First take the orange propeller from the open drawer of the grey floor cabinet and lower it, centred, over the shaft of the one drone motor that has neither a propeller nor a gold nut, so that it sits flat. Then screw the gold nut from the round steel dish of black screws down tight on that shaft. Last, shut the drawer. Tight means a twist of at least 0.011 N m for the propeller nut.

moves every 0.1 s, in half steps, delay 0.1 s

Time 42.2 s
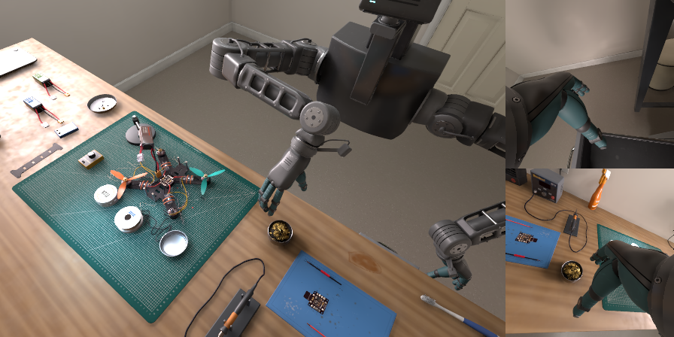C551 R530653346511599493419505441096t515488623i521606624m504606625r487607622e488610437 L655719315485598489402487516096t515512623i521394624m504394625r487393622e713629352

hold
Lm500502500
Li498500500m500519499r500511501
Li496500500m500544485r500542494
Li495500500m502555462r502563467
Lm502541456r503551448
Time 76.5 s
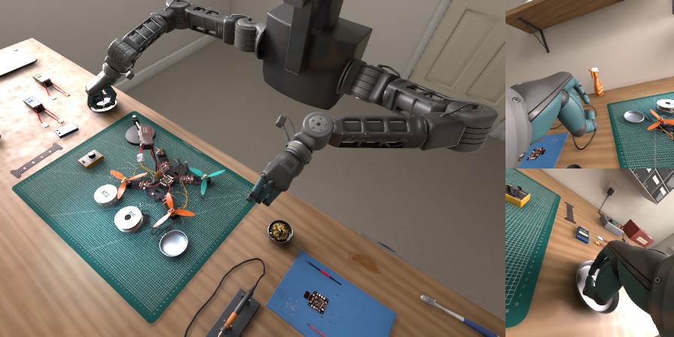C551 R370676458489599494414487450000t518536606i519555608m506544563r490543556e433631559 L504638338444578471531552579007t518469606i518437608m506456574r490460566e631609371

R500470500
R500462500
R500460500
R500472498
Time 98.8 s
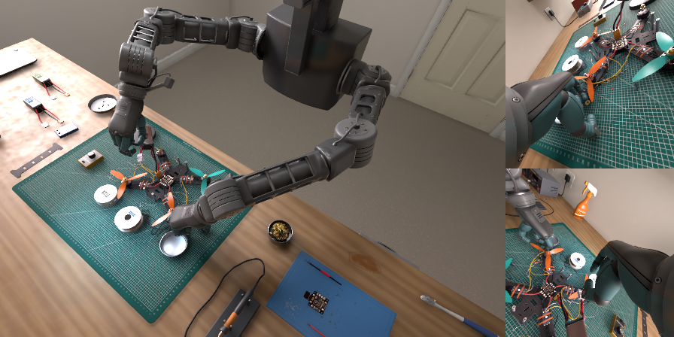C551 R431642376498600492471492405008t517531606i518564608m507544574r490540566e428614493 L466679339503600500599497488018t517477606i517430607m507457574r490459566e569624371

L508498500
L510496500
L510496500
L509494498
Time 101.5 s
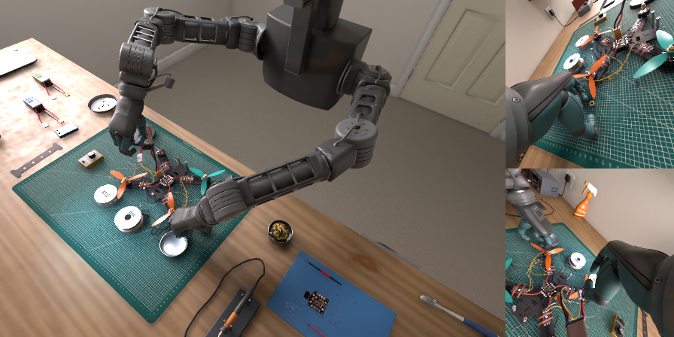C551 R431642376498600492471492405008t517531606i518564608m507544574r490540566e428614493 L467679337503600500599497488019t517477606i517430608m507457574r490459566e569624370

L500490500
L504486501
L513488505
L521494507
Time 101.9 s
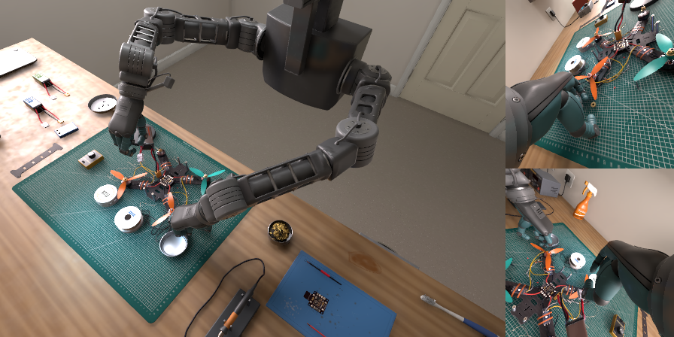C551 R430642376498600492471492405008t517531606i518564608m507544574r490540566e428614493 L467677338503600500599497488019t517477606i517430608m507457574r490459566e571623370

L524498510
L519502507
L507504504
L500506500
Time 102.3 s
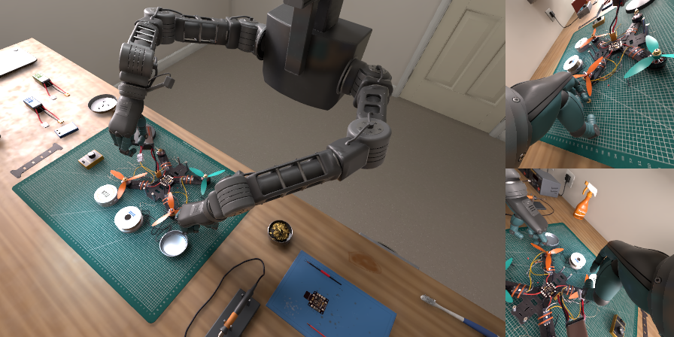C551 R431642376498600492471492405008t517531606i518564608m507544574r490540566e428614493 L471677339503600500599497488019t517477606i517430608m507457574r490459566e576622368

L498506501
L500504500
hold
hold
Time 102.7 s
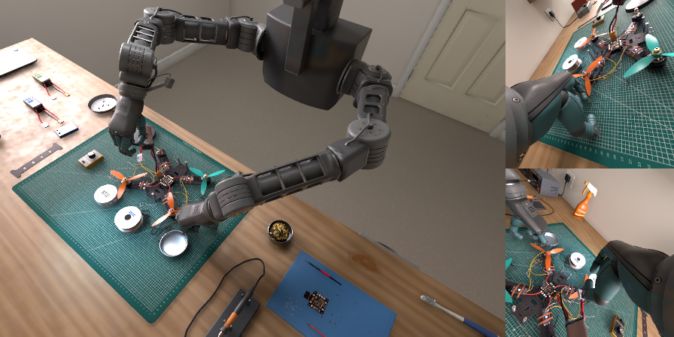C551 R431642376498600492471492405008t517531606i518564608m507544574r490540566e428614493 L471678339503600500599497488018t517477606i517430608m507457574r490459566e576622368

L500502500i500499500
L496502499
L494502499
L494502499
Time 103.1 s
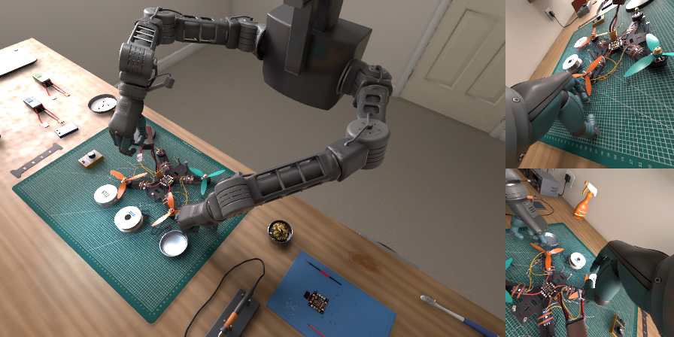C551 R431642376498600492471492405008t517531606i518564608m507544574r490540566e428614493 L470678339503600500599497488018t517477606i517430607m507457574r490459566e575622368

L494504499
L494504499
L494504499i499499501
L494506499
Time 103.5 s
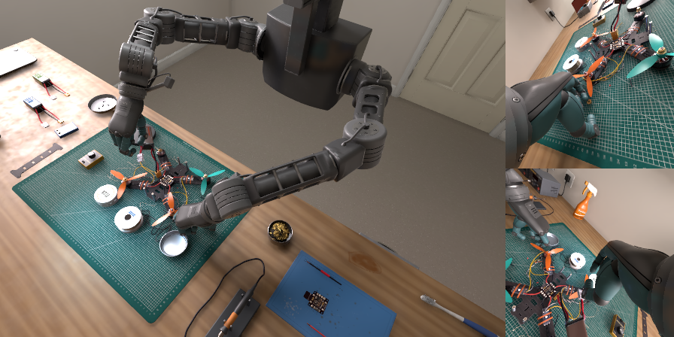C551 R431642376498600492471492405008t517531606i518564608m507544574r490540566e428614493 L469678338503600500599497488018t517477606i517430607m507457574r490459566e573623369

L494506499
L494506499
L492504498
L490500498
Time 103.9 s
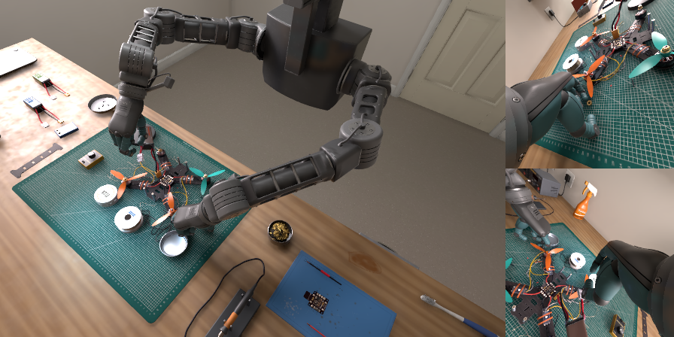C551 R431642377498600492471492405008t517531606i518564608m507544574r490540566e428614493 L468679338503600500599497488019t517477606i517429608m507457574r490459566e571624370

L492498498i500501500
hold
hold
hold
L500494500
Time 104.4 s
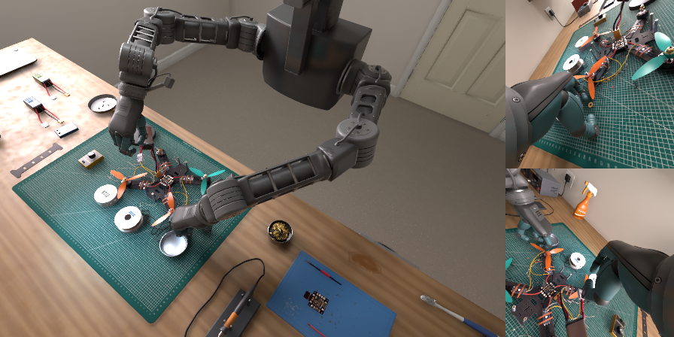C551 R431642376498600492471492405008t517531606i518564608m507544574r490540566e428614493 L467679338503600500599497488019t517477606i517430608m507457574r490459566e570624370

L500488500
L508488502
L516492504
L521498505
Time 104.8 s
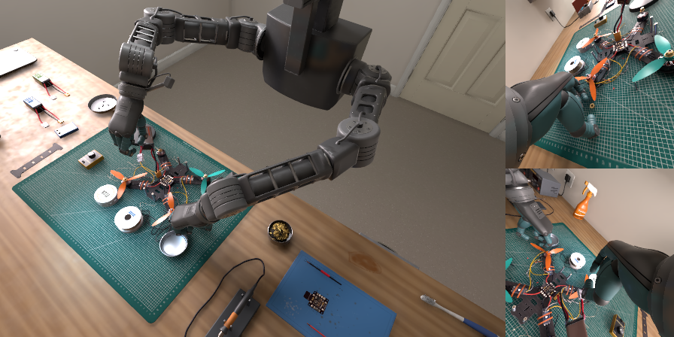C551 R430642376498600492471492405008t517531606i518564608m507544574r490540566e428614493 L468677338503600500599497488018t517477606i517430608m507457574r490459566e572623369

L519500505
L512504503
L504504501
L500506500
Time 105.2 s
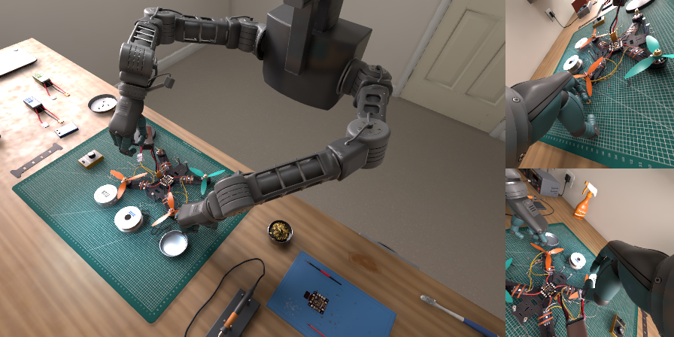C551 R431642376498600492471492405008t517531606i518564608m507544574r490540566e428614493 L471677339503600500599497488018t517477606i517430608m507457574r490459566e576622368

L500504500
hold
hold
L500502500
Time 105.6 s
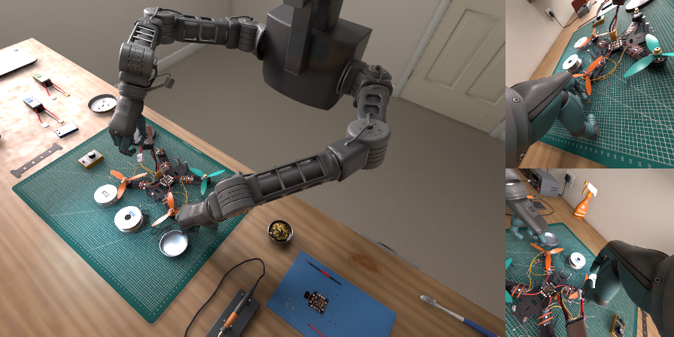C551 R431642376498600492471492405008t517531606i518564608m507544574r490540566e428614493 L471678339503600500599497488018t517477606i517430608m507457574r490459566e576622368

Li500499500
L498502501
L496502501i500499500
L494500501
